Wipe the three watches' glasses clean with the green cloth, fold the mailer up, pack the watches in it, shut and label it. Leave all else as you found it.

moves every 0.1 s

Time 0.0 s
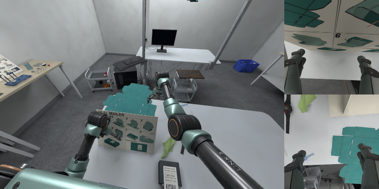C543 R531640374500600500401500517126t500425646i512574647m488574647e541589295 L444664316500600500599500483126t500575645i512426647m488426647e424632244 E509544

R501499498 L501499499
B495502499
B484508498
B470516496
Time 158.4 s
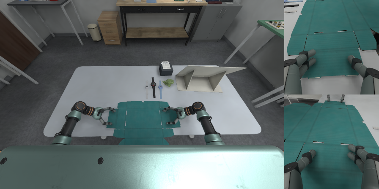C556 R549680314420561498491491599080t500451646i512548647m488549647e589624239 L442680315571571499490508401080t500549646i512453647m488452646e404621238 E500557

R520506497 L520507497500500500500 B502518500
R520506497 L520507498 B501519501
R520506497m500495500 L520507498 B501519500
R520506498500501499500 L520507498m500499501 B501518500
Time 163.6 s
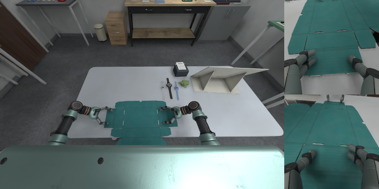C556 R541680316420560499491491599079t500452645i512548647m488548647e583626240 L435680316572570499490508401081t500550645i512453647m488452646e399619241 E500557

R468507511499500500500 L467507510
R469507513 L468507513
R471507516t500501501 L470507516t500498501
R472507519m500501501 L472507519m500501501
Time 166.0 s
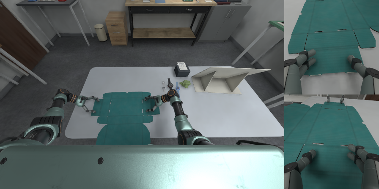C556 R511680340420560498491491599079t500452646i512548647m488548647e557626265 L404680340571570499491508401080t500549646i512453647m488452646e398606278 E500557

R511507497500501499500 L511507498 B502511501
R512507497t500499500 L512507498 B503512500
R512507496 L513507497 B503513500
R514507496 L515507497m500502501 B503515501
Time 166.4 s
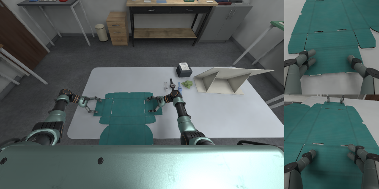C556 R516680339420560498491491599079t500452646i512548647m488548647e561626264 L409680339571570499491508401080t500549645i512453647m488451646e399610273 E500557

R515507496 L516507497 B503516501
R515507495t500499500 L515507496 B504516500
R515507495 L516507496 B504516500
R516507495 L517507497 B504516501
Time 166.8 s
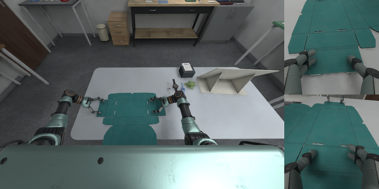C556 R523680338420560498491491599080t500452645i512548647m488548647e566626262 L416680338571570499491508401080t500549645i512453647m488452647e400613268 E500557

R517507495t500498500m500503500 L517507496m500502500 B504517501
R517507495 L518507496 B505518501
R516507495 L517507496 B504517500
R516507495 L516507497500500501500m500503500 B504517500
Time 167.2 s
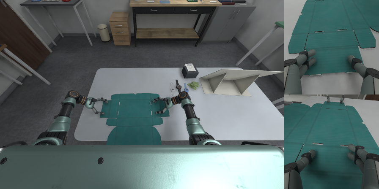C556 R530680336420560498491491599080t500451645i512548647m488548646e571626260 L423680336571570499490508401080t500549645i512453647m488452646e402616264 E500557

R516507495 L516507497 B504517501
R515507495 L516507496 B504516501
R514507496m500503501 L514507496 B503515501
R513507496 L513507497m500502501 B503514500
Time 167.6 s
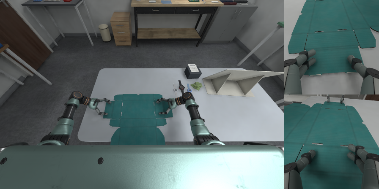C556 R537680334420560498491491599080t500450645i512548647m488548647e576626259 L430680335571571499490508401080t500549645i512453647m488452646e404618261 E500557

R512507495m500503501 L512507497t500495500 B503513500
R511507495 L512507497 B503513500
R510507496t500499500m500502500 L511507497 B503512501
R509507497 L509507498 B503510501
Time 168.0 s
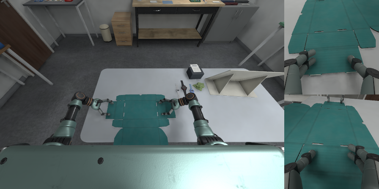C556 R541680333420560499491491599080t500451645i512548647m488549647e579625258 L434680334571571499490509401080t500549645i512453647m488452647e406620258 E500557

R506507497 L507507498 B502508500
R505507497t500500501 L505507499 B501507500
R504507497 L504507499 B501506500
R502507498t500500501 L502507499 B501504500
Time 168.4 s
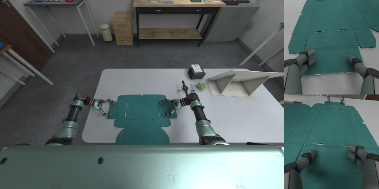C556 R544680332420560498491491599080t500451645i512548647m488549647e581625258 L437680333571570499490509401080t500549645i512453647m488452647e407621257 E500557

R500507499 L500507499
L499507500
Rm500501500 Lm500502500
hold
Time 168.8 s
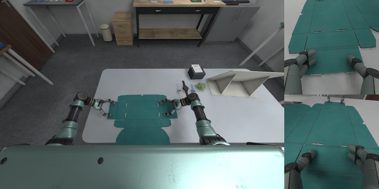C556 R545680332420560498491491599080t500451646i512548647m488549646e581624258 L438680333571570499490509401080t500549645i512453647m488452647e407621257 E500557

hold
R499503501500500500500 L499504501500500500500t500496501
R499506501 L499507501
R498506498m500500501 L498508499
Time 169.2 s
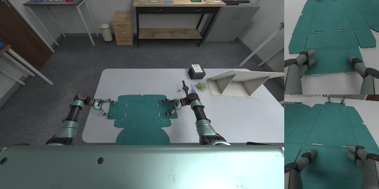C556 R545680332419559497490491599081t500450646i512548647m488548646e581624258 L438680333572570499490508401080t500550646i512453647m488453647e408621257 E500557

R497506493500501499500t500501500 L497508496
R496506490 L496508494500501501500t500495500
R495506489 L496508493
R496506491500501500500t500500501i500498500 L496508494
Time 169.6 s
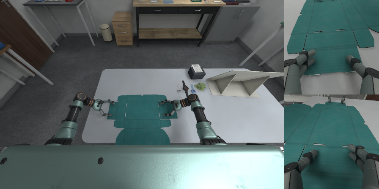C556 R544680330420560498491491599078t500455645i512548647m488553647e581625255 L437680331572570498489508401078t500546646i512453647m488449646e407621256 E500557

Rt500504500i500494500m500492500 Lt500499500m500505500
Rt500508500i500490500m500488500 Lt500501500m500507500
Rt500508499i500491500m500487500
Rt500502500i500498500m500489500 Lt500503501m500508501
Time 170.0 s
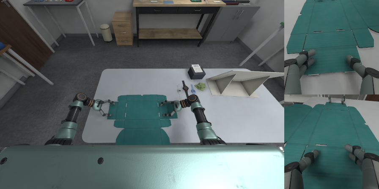C556 R544680329419559498491491599069t500459645i512540647m488551646e581625254 L437680331572570498490508401077t500545645i512453647m488449646e407621256 E500557

R498506495t500499500i500503500m500492500 L496507494t500504501
R497505492t500497500i500505500m500494500 L496507491m500508501
R497505490499501499500t500495500i500505500m500495500 L495507488t500506500m500508500
R497505489t500494501m500496501 L496507487t500508500m500508500
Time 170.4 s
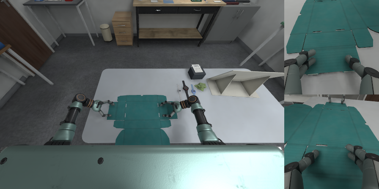C556 R543680327419559499492491599069t500460645i512543647m488549646e581625251 L437680330572570499490508401074t500543646i512453647m488451647e406621254 E500557

R498505491t500494501i500503500m500497501 Lt500510500
Rt500494501 L498507493t500511500
Rt500494500m500497500 Lt500511499
Ri500501500 Lt500512499
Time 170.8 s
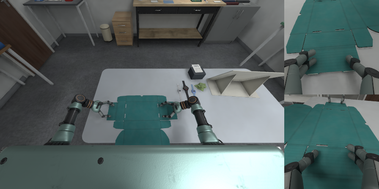C556 R543680326419559499492491599072t500458645i512546647m488549646e582626250 L436680328572570499490509401075t500546645i512453647m488454646e405621252 E500557

R501503496499501499500t500501500i500495500m500494500 L498505495500500501500t500504499i500504499m500508497
R503496496497504497500t500513499i500486499m500485500 L498498495498496502500t500493493i500512489m500513487
R506488497495508496500t500526495i500476497m500475498 L497491496496492504500t500490489i500512488m500514485
R507487499493513495500t500532490i500473494m500469495 L499489499494487505500t500487486i500512487m500510489
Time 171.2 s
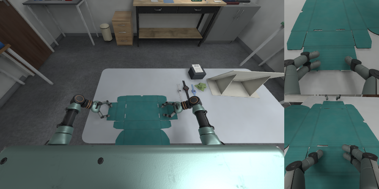C557 R545677325422562502499495600037t500476642i512529645m488532645e584626247 L436678327569572501497505400055t500538637i512465636m488468634e404621249 E500557

R508492499491515494500t500523489i500481493 L500493499493484506500t500490490i500503493m500502495
R509498500491516493500t500477500i500515497m500513496 L500498499493483505500i500503496m500502498
R510500501491517493500t500474499i500514489m500511488 L499499499492483505500t500495500i500502498
R508500501492515494500t500485493i500509490m500508489 L499499500493485505500t500493503i500510496m500510496
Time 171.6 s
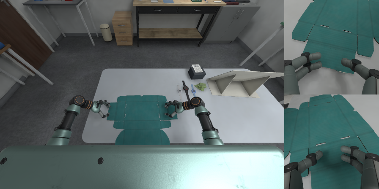C557 R548677326430570511522507597045t500467638i512529636m488530636e586625241 L435677327562578508521494402041t500529630i512470630m488471630e402620244 E500557

Ri500505494m500504494 Lt500504502i500502500m500501500
Rt500503494i500500497m500500497 L501499499499497501500t500497497i500503500m500502500
R500500499500500499500t500505500i500496497m500496497 L501500499t500503498i500497502m500496502
R500500499t500509502i500488494m500488494
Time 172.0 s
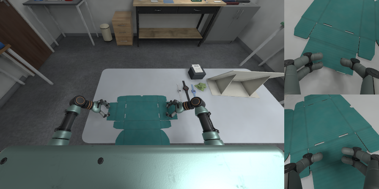C557 R549677326432572512527509596038t500472631i512528630m488528630e587625240 L435677328560579510526492404038t500528629i512473630m488473630e402620243 E500557

Rt500494504i500499500m500499500
Rt500496498i500503502
R502499499499502499500 L500499499499498501500i500499500
R504499498497506498500 L500498498497494502500
